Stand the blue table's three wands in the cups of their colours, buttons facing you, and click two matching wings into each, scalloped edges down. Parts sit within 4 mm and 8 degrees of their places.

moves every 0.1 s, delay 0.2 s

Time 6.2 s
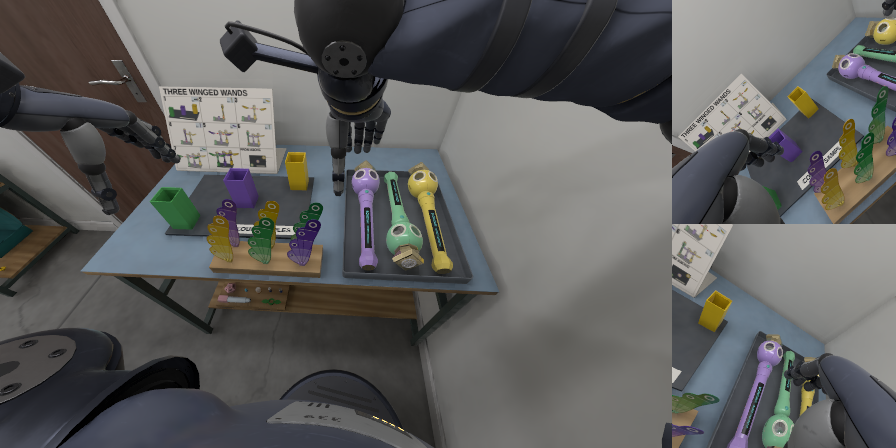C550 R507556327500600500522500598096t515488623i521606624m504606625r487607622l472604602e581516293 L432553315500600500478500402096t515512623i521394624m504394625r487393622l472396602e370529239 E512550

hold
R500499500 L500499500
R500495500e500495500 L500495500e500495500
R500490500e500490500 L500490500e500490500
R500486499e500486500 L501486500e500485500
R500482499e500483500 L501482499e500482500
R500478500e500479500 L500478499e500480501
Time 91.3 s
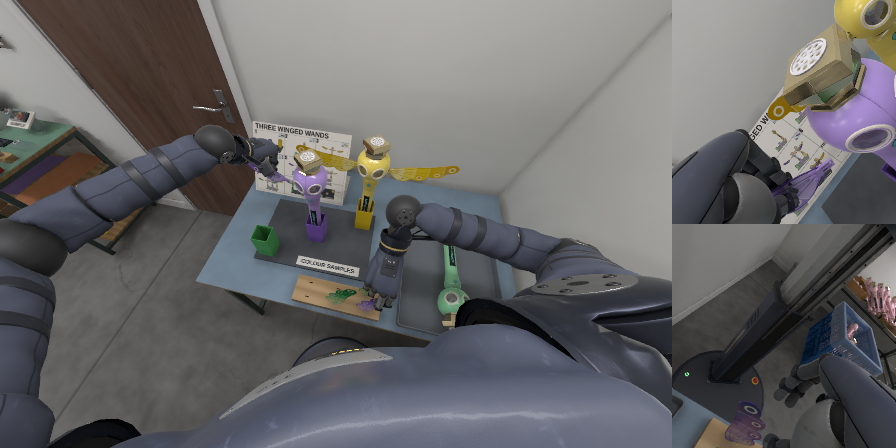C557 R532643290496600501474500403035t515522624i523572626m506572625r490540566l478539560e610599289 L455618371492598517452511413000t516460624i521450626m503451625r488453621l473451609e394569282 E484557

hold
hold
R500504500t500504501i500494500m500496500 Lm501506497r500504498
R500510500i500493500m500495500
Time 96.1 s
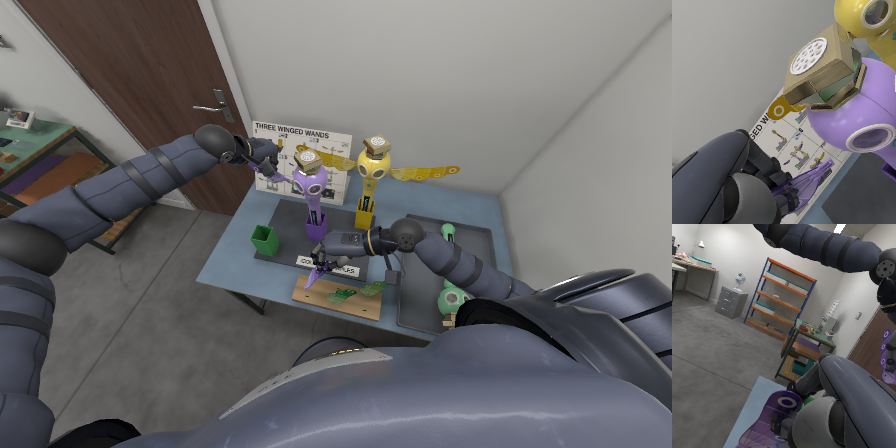C557 R494632304453587484414459530000t514541624i523550626m506552624r490542556l478542551e604615267 L455618371492598517452511413000t516460624i521450626m504451625r488453622l473451609e394569282 E484557

R524481541489526509500
R528482539488525510500
R531483535487524511500
R534484531487523512500
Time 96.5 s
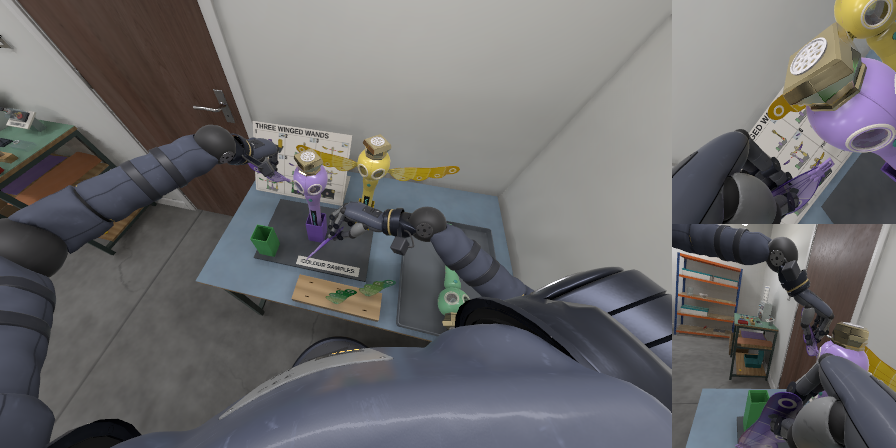C557 R501624321439579491435458563000t514541624i523549625m505552624r490543556l478542551e605616260 L455618371492598517452511413000t516460624i521450626m504451625r488453622l473451609e394569282 E484557

R535485527487522514500 Lt501468483m501507496r500504498
R535487523486521515500e491507477
R535489520486520516500
R535490518486520517500
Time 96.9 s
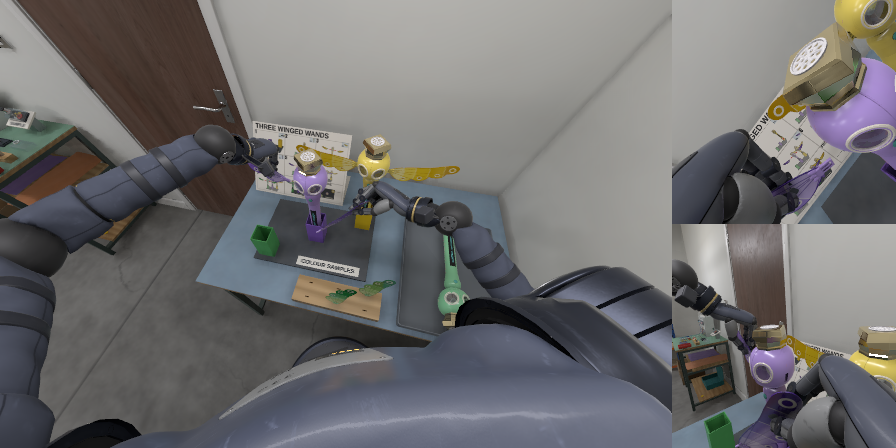C557 R517615336422562501474466590000t514540624i523549625m504552624r490543556l478542551e605617252 L455618371492598517452511413000t515460624i521450626m504451625r488453622l473451609e394569282 E484557

R536491517487519518500
R536492517489518519500
R530493516491517518500
R520496514492514515500
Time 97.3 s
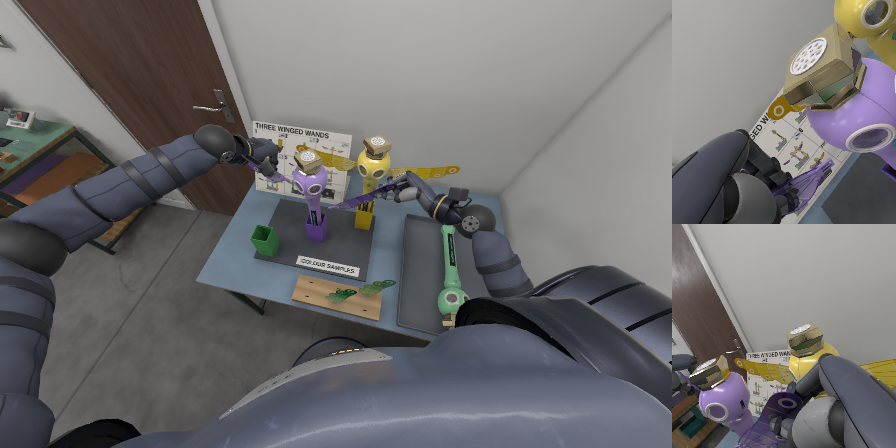C557 R533610345410541516509483598000t514540624i523549625m504552624r490543556l478542551e600619242 L455618371492598517452511413000t515460624i521450626m504451625r487453622l473451609e394569282 E484557

R508498512495510510500
R497500509497506506500
R491501506499503503500
R491502503
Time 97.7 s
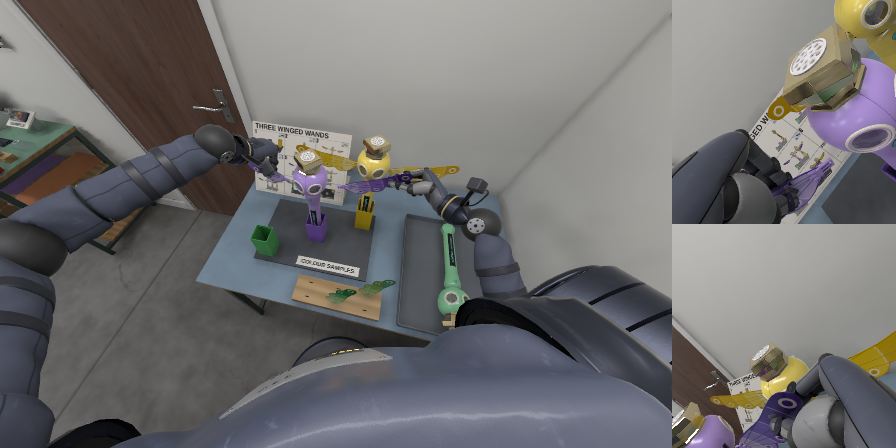C557 R540608351408525529530496595000t514540624i523549625m504552624r490543556l478542551e592623239 L455618371492598517452511413000t515460624i521450626m504451625r487453622l473451609e394569282 E484557

R494501501
hold
hold
hold
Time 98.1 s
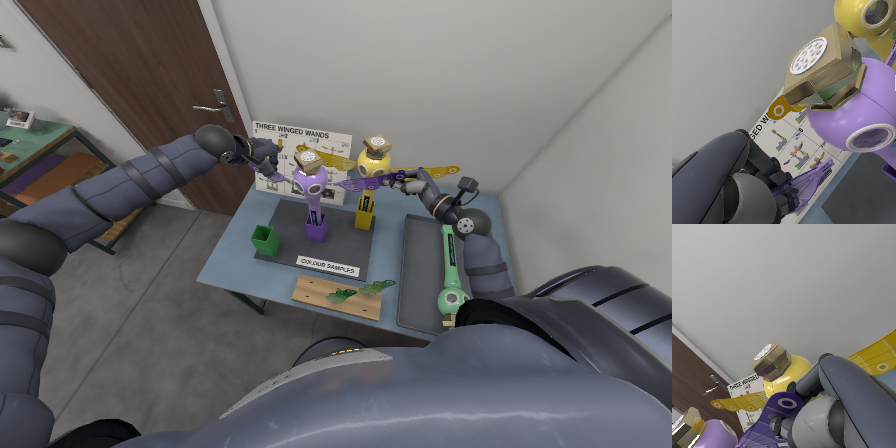C557 R537608353408524531531497595000t514540624i523549625m504552624r490543556l478542551e588626240 L455618371492598517452511413000t515460624i521450626m504451625r487453622l473451609e394569282 E484557

R498500500497500500500 L502500501499496500500t500468483r502505497
R495500501493500501500 L503501501498493499500
R494500502492500502500 L505501501498493499500
R495500502492500502500 L504501501498494500500r501504498
R496500501 L504500500499496500500
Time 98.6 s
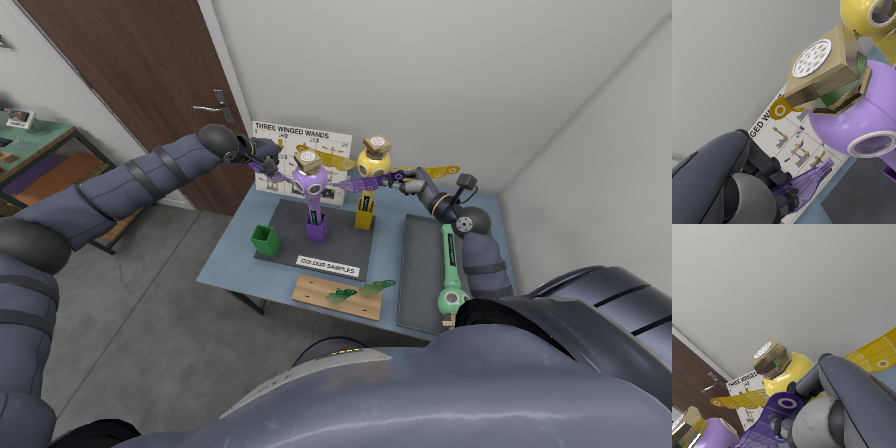C557 R536608353408525530531502595000t514540624i523549625m504552624r490543556l478542551e586626242 L456618371492599515456510410000t515460624i521450626m504451625r488454621l473451609e395570283 E484557

R496499501 L504500500
L503500499
R499500500
hold
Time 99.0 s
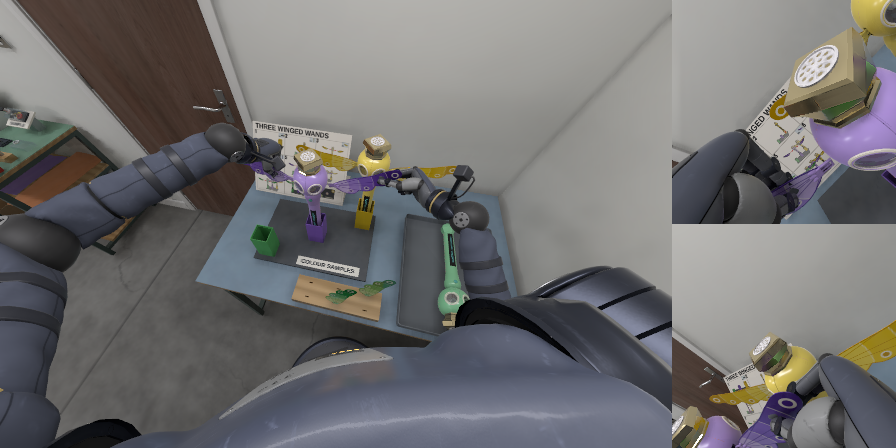C557 R534608353407525528531510595000t514540624i523549625m504552624r490543556l478542551e584627244 L458618371491599513462508408000t515460624i521450626m504451625r488453622l473451609e397570284 E484557

hold
Rt507536480i494479489
hold
hold
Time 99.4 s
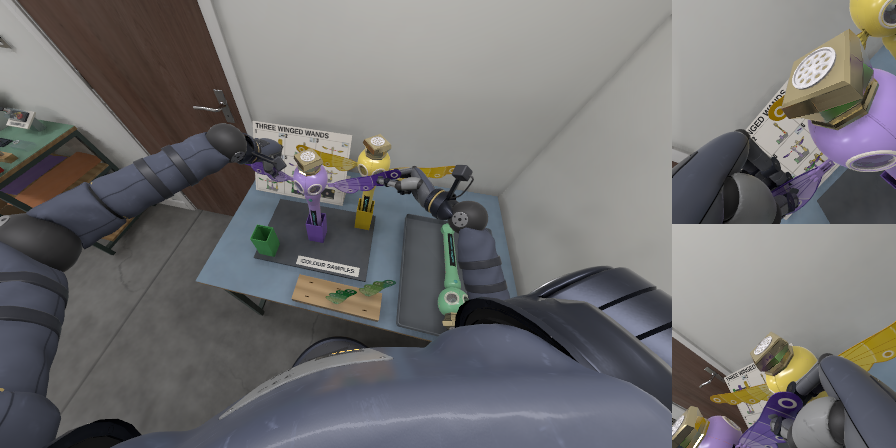C557 R533608354407525528531509595000t514540624i523549625m504552624r490543556l478542551e584628244 L458618371491599513462508408000t515460624i521450626m504451625r488453622l473451609e397570284 E484557

R499501500499500501500 L501500499499500500500
R497502500 L503500499499499500500
R496501501499500501500 L504499499499499501500
R496500501 L504499499
